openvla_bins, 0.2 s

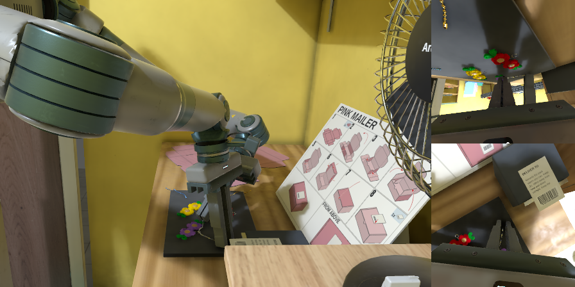R 18 193 705, 13 98 18, -55 22 -81, 14. L -26 158 776, -48 74 -48, 83 20 -52, 2. Base. Camera 416, 5 -95 -30

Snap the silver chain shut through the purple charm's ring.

128 128 128 130 128 129 27 128 128 128 128 128 128 1 128 128 128
